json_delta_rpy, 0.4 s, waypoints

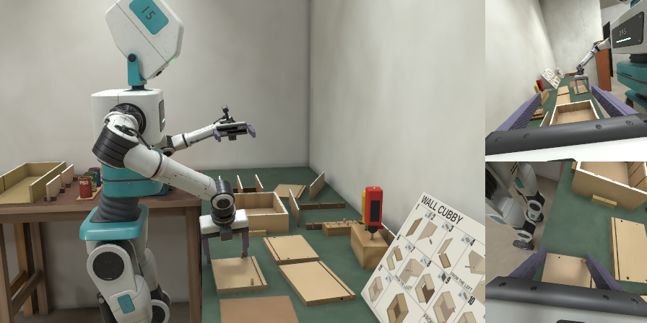R 337 -325 28, 6 51 -86, 99 6 11, 98. L 416 236 299, 7 -99 -7, -99 -7 -8, 128. Base. Camera 272 -1668 577, 9 98 -20, 100 -9 -2

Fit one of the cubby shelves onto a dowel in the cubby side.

{"right": {"position": {"x": -7.1, "y": -6.8, "z": 0.0}, "rotation": {"roll": -0.4, "pitch": 0.0, "yaw": 5.7}, "grip": 0.91}, "left": {"position": {"x": 0.0, "y": 0.1, "z": -0.5}}, "base": {"forward": -0.2, "left": 0.0, "turn_left": 0.0}}
